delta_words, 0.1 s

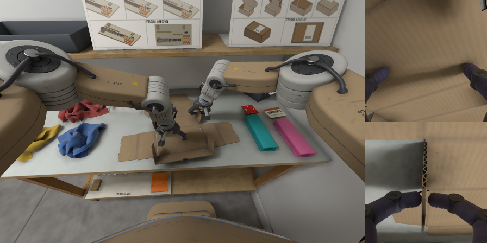R 80 480 475, -13 93 35, -98 -7 -17, 6, tips 0 -13 130, 0 10 131. L -48 490 332, 7 97 24, -97 0 26, 92, tips 0 54 146, 0 -54 146. Base. Head -3 49. Camera 1308, 0 75 66, 100 0 0

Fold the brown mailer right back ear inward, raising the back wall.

R right 0 close 6t500504500i500495500 L left 1 down 11 near 3 tipnear 1 close 15t500493501i500508501 B500500500
